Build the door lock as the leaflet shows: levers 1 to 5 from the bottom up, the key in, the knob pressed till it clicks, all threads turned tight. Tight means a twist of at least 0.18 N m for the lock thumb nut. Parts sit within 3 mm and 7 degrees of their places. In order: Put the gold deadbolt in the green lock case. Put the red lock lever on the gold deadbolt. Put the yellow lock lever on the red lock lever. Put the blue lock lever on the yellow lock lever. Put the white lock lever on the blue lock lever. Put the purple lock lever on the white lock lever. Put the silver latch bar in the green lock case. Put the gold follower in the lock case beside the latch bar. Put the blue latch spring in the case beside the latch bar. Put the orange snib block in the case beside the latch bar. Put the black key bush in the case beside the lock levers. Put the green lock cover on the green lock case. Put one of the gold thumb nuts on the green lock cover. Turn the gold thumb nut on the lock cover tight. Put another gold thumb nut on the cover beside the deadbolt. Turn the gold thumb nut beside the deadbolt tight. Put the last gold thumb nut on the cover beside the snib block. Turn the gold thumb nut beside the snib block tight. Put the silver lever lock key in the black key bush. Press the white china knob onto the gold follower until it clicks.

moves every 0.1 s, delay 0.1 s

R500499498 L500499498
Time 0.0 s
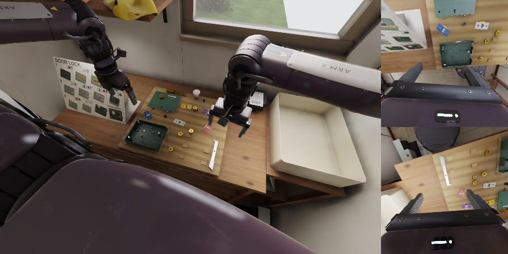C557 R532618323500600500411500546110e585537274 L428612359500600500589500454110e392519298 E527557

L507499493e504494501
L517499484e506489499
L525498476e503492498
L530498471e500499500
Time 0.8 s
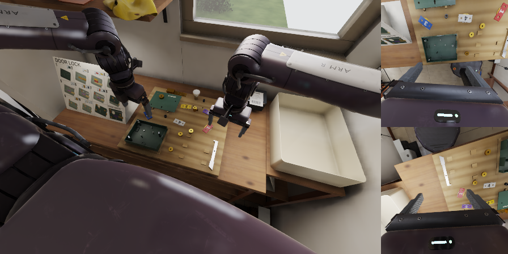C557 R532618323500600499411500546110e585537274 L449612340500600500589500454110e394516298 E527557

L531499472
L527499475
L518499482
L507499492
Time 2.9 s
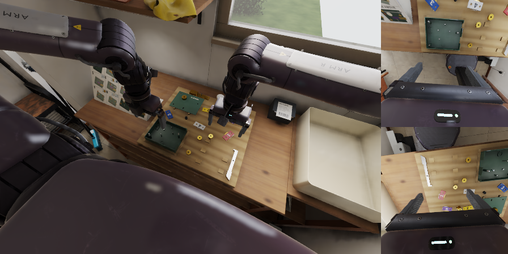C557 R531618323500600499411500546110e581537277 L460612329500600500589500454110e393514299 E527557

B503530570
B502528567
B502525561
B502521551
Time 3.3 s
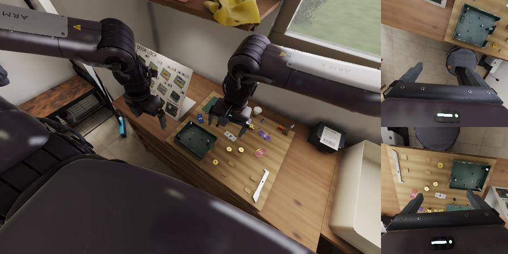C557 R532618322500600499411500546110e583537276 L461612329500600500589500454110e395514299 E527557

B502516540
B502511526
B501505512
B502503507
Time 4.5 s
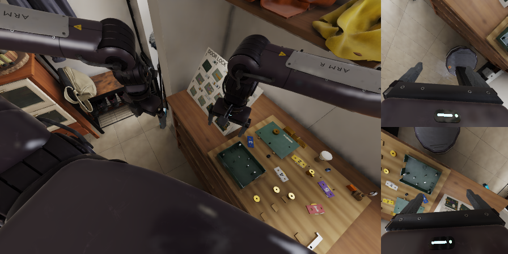C557 R532618323500600499411500546110e582537277 L460612329500600499589500454110e394514300 E527557

B517523566
B515520558
B512517548
B509513536
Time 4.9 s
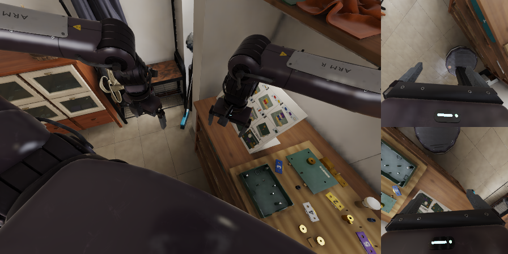C557 R532618322500600499411500546110e584537275 L461612329500600500589500454110e396514300 E527557

B506508522
hold
hold
hold
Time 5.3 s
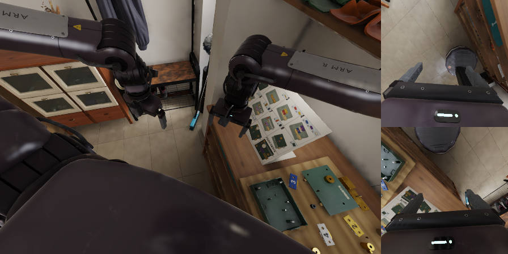C557 R532618322500600499411500546110e586537273 L461612329500600500589500454110e399514301 E527557

hold
hold
hold
hold
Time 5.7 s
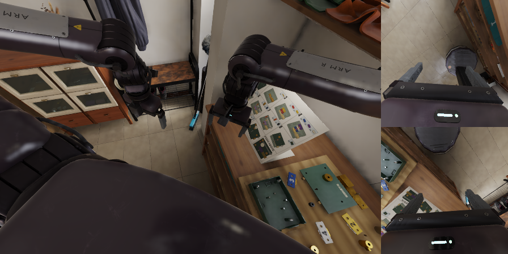C557 R532618323500600499411500546110e584537274 L460612329500600500589500454110e397514302 E527557

hold
hold
hold
E497500
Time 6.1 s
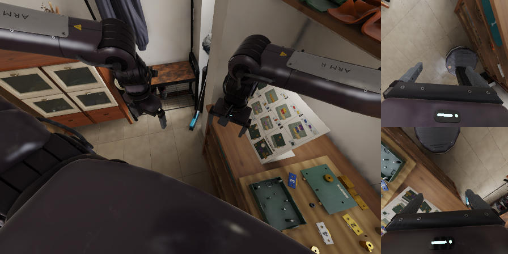C557 R532618323500600499411500546110e585537274 L461612329500600500589500454110e397514302 E527557

E481500
E452499
E419498
E389498
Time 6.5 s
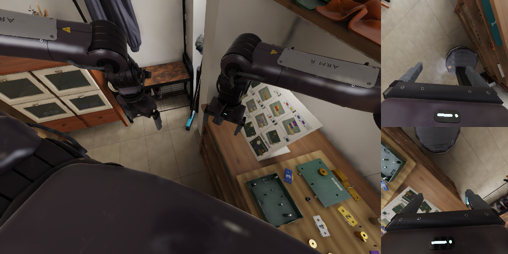C557 R521618326500600499406500535110e579537284 L449612324500600500593500464110e390514289 E520557

E370498
E365498
E373498
E395498
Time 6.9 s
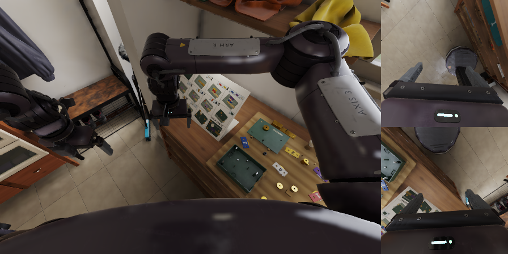C557 R468618325500600500402500481110e539538319 L408612285500600500598500519110e376514224 E488556

E428498
hold
hold
hold
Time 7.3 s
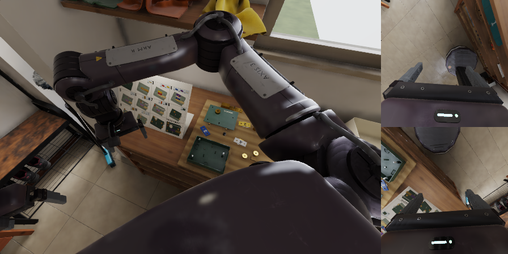C556 R441618311500600500412500452110e511538328 L396612256500600500588500548110e384514188 E470556

hold
hold
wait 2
R512505501500498500460e506499503
R523511502500496500460e516494507
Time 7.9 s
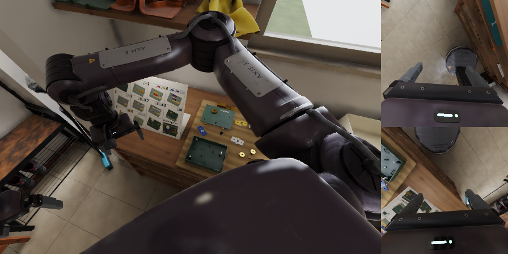C556 R440619311500600500413500451110e511537329 L396612255500600500587500549110e384514186 E470556

R535516505500493501460e525488509
R545519507500491501500e533485510
R549521509500491500500e536493511
R550521510500491500460e538502511
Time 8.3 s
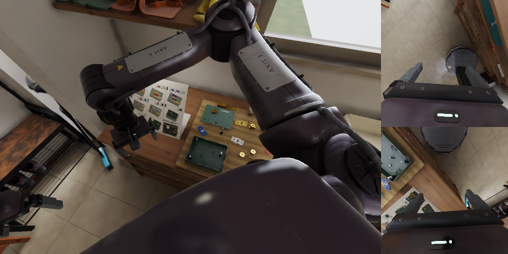C556 R457626313500600500419500441093e526533333 L396612255500600500587500549110e384514186 E470556

R549520512500491500460e541506510
R548519514500492500464e543509508
R548518515500492500500e546513506
R549517517500492500500e547512502
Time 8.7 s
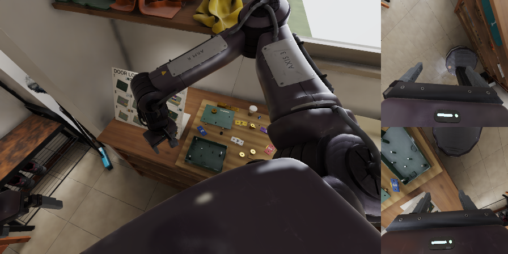C556 R478635319500600500428500431066e546536336 L395612255500600500587500549110e384514186 E470556

R549517520500492500500e547508498
R547516523500492500500
R546515525500492500500
R545514526500492499500e543515489
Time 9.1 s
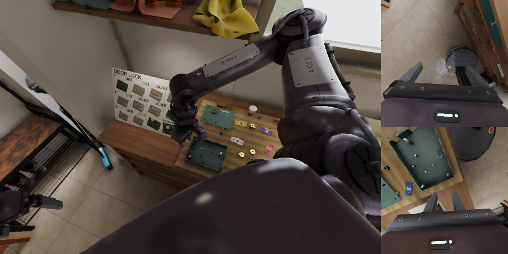C556 R499643328499600500437499422036e567541334 L395612254500600500587500549110e384514186 E470556

R543512529501493499500
R542512531501493500500e535512485
R540511534500493500500e531512485
R539510536500494500500
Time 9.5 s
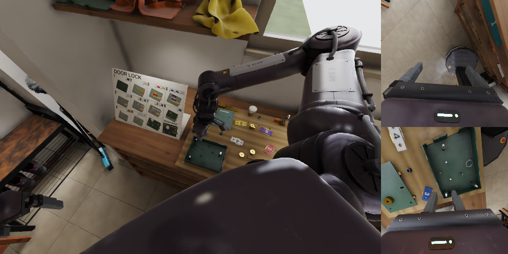C556 R518650341500600500446500416036e584547326 L395612255500600500587500549110e383514186 E470556

R537509538500494500500
R535509539501494500500
R532508541501494500500
R530507543500494499500
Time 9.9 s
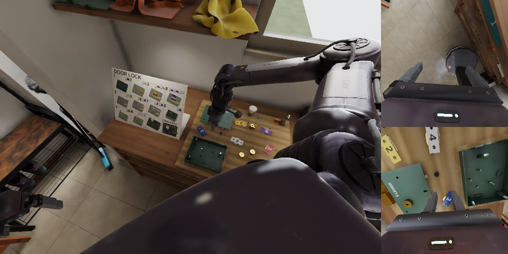C556 R534654358499600500454500411036e589549323 L395612255500600500587500549110e383514186 E470556

R528506544500495499500
R525505545501496500500
R524505547501496500500
R523504548501496500500
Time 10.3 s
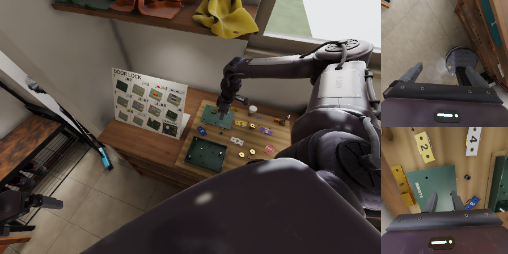C556 R546657378500600499460499408036e583550327 L395612255500600500587500549110e383514186 E470556

R521504547501497500500
R518503544501498500500
R513502536
R508500525501499499500
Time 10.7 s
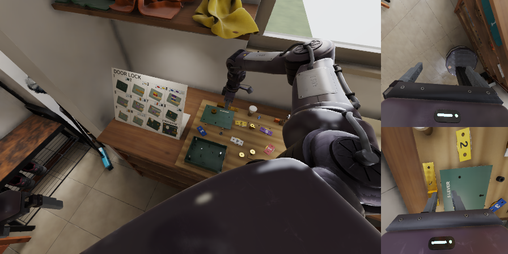C556 R555659398499600499465499406036e568555333 L395612254500600500587500549110e383514186 E470556

R504499512
R502498502
hold
hold
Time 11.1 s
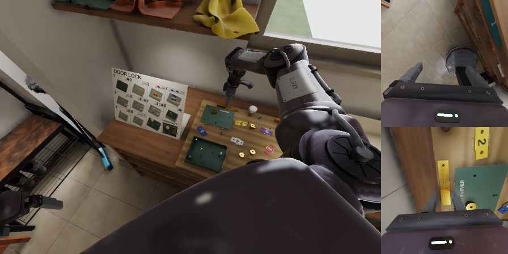C556 R557659403500600500466500406036e564557334 L395612254500600500587500549110e384514186 E470556

hold
hold
hold
R500498497
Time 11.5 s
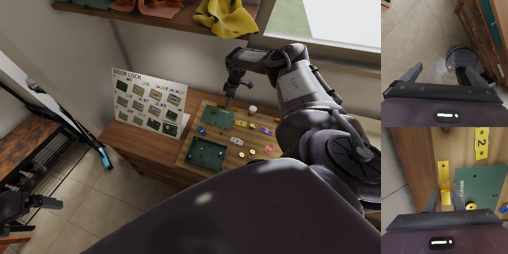C556 R557659403500600500465500406036e564557334 L395612254500600500587500549110e383514186 E470556

hold
hold
R500499498
hold
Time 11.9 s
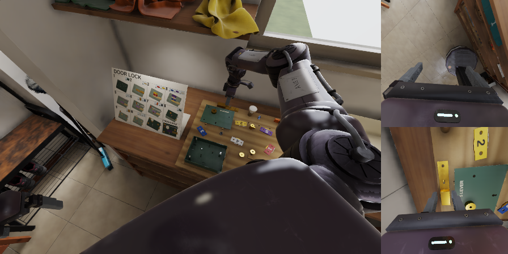C556 R557659403500600500465500406036e565556334 L395612254500600500587500549110e383514186 E470556

R499504498
R498511499500501500500
R497516499
R498517499
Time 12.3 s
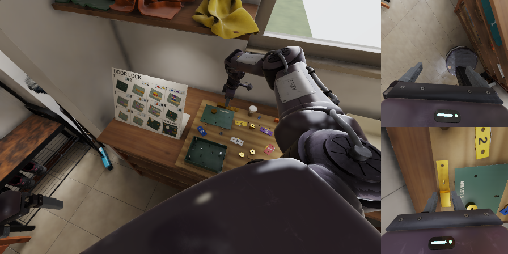C556 R556664403500600500464500407036e562560335 L395612254500600500587500549110e383514186 E470556

R500514499
R500508498
R501503498500500500483
hold
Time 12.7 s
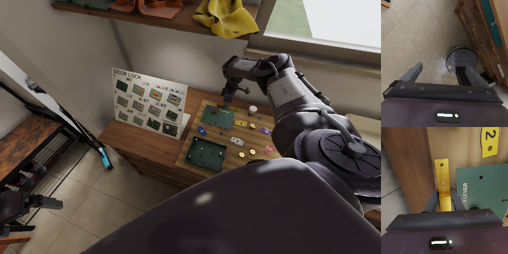C556 R556668403500600500464500407036e559564335 L395612254500600500587500549110e383514186 E470556

hold
hold
hold
hold
R500495498
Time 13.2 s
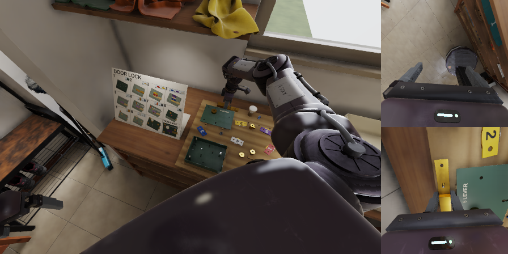C556 R556669403500600500465500406030e559564335 L395612254500600500587500549110e383514186 E470556

R500488498
R499479494500493501500
R496470485500482501500
R493470472500473500500e537474490
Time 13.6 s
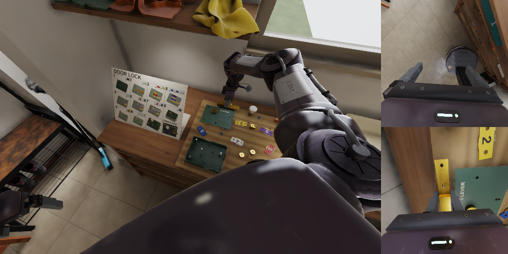C556 R556661400500600500477500403030e567556333 L395612254500600500587500549110e384514185 E470556

R490476462500467500500e541482486 Le500499503
R488484458500464500500
R487490459500463500500
R488495461500462501500
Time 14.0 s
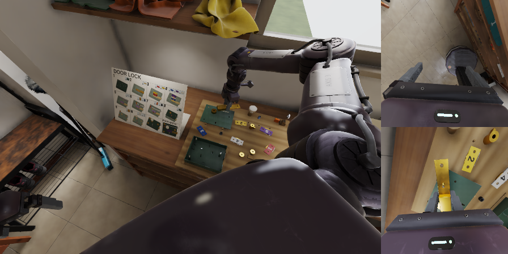C556 R550653384500600500530500405030e583549326 L395612254500600500587500549110e383514186 E470556

R488497462499462501500
R489498463499463500500
R490498464500463500500
R491498465500463500500
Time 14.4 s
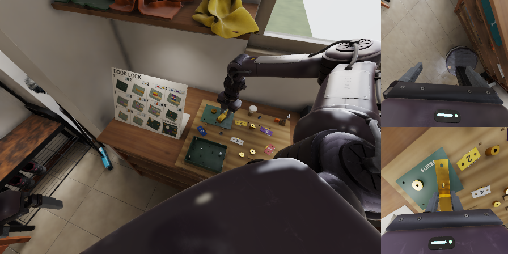C556 R545653368500600500578500437030e591548321 L395612254500600500587500549110e384514186 E470556

R490498466500463500500e512505492
R490498466500463500500e510507493
R490499465500462500500e508503493
R490498465500462501500
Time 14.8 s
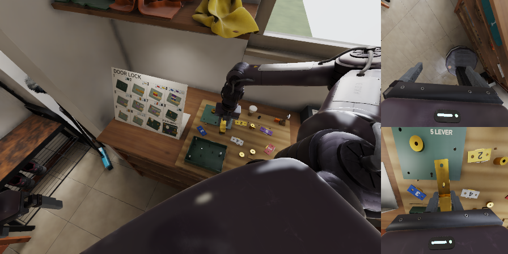C556 R541653353500600501600500490030e596550317 L395612255500600500587500549110e383514186 E470556

R490498464499463500500
R490498464499463500500
R489499463500463500500
R489499461500463500500
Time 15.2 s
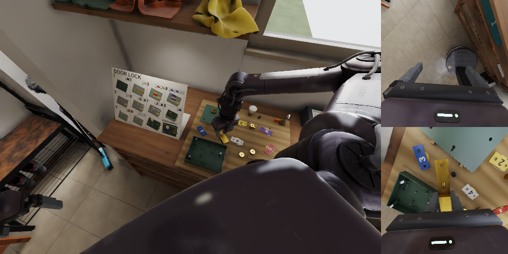C556 R536653338500600500589500546030e598551315 L395612255500600500587500549110e383514186 E470556

R488499459500462500500
R488499456500463500500
R487501453499465500500
R489505461499472500500
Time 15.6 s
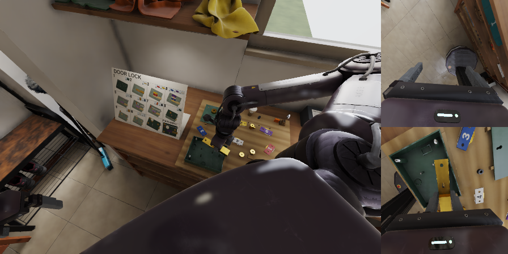C556 R530653319500600500550500587030e596552317 L395612255500600500587500549110e383514187 E470556

R494512478500484500500
R498512491500493500500
R500506498
hold
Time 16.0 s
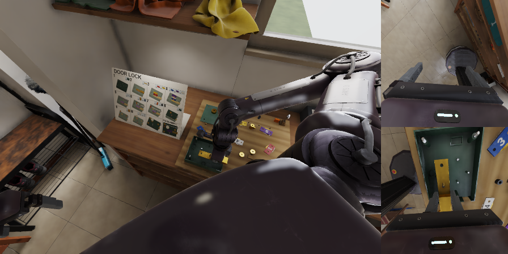C556 R528658313500600500535500594030e593554319 L395612255500600500587500549110e384514187 E470556

hold
hold
hold
hold
hold
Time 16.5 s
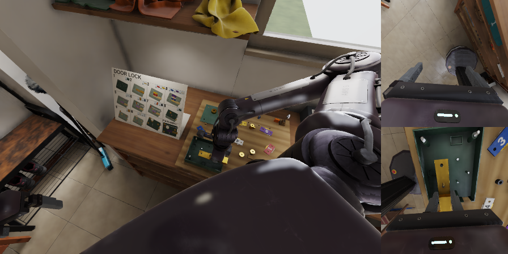C556 R528658313500600500535500594030e593554319 L395612255500600500587500549110e384514187 E470556

R501499500
hold
hold
hold
R500499499496500502500
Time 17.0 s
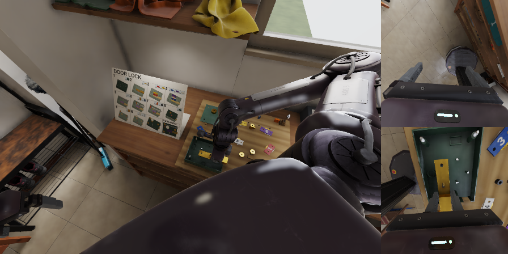C556 R528658313500600500535500593030e593554319 L395612255500600500587500549110e384514187 E470556

R500499499492500503500
R500500499492500503500
R500500499494500502500
R500501499496500501500
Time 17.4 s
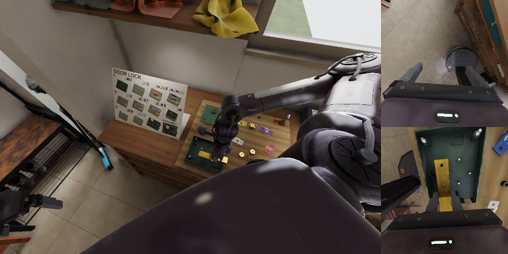C556 R528659313496599489535512593030e595553317 L395612255500600500587500549110e383514187 E470556

R500503500
R500502500
R501500501501500500500
R501501500507500497500
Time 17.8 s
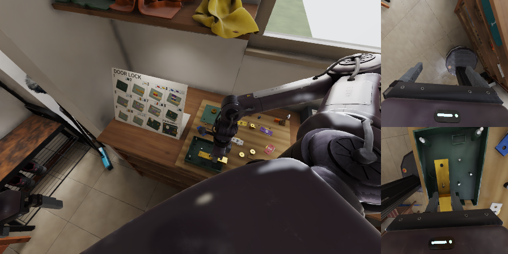C556 R528660314495599488535513593030e595554317 L395612255500600500587500549110e384514186 E470556

R501502498512500495500
R500501498509500497500
R500501498e499506500
Re501506498
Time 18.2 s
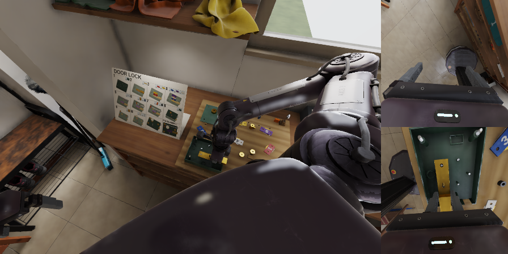C556 R528661313500600500536500593030e593555320 L395612255500600500587500549110e384514187 E470556

hold
hold
hold
R500503499
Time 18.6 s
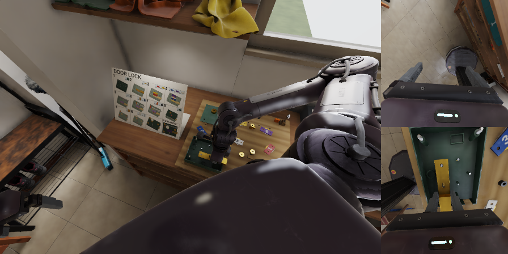C556 R528661313500600500536500593030e593556319 L395612255500600500587500549110e383514187 E470556

R501508499
R501510499
R501510499
R500507499
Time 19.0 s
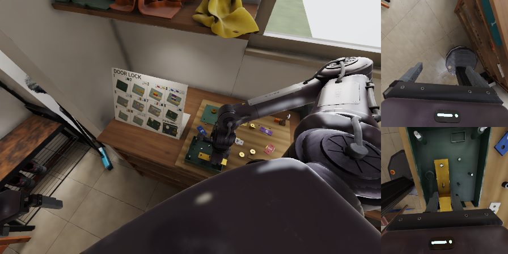C556 R528666313500600500536500593030e592557320 L395612255500600500587500549110e384514187 E470556

R500504499500500500510
R500502499500500500507
R501500499
hold
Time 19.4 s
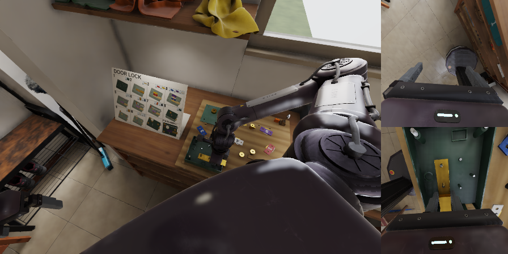C556 R528667313500600500536500593031e591558321 L395612255500600500587500549110e384514187 E470556

hold
hold
R500498499
R500491499
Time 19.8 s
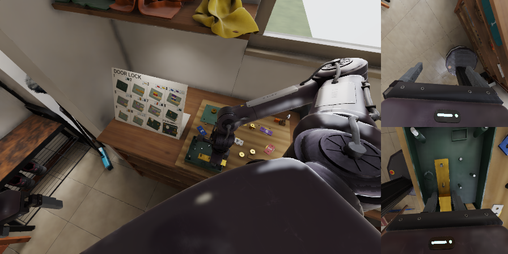C556 R528667313500600500536500593037e591558321 L395612255500600500587500549110e384514187 E470556

R501482500
R504471500500502500500
R509466501500506500509
R526476504500516500500
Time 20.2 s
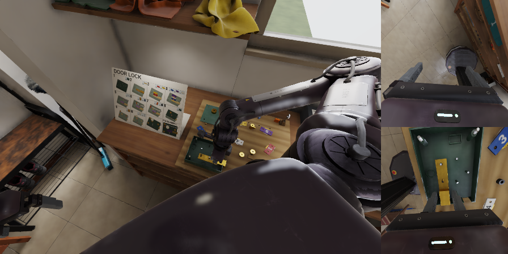C556 R530656314500600500539500592037e597555316 L395612255500600500587500549110e384514187 E470556

R543490509500526500500
R551498511500532500500
R551500510500536500500
R547500510500537499500e522501454
